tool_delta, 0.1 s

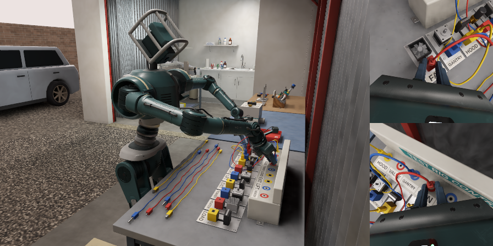R 400 496 1105, 57 79 22, 36 0 -93, 20. L 366 546 1428, 23 78 -57, -93 1 -37, 22. Base. Camera 603, 0 28 96, 100 -1 0

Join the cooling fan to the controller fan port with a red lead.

R500500499500500500509 L501500499500500500503
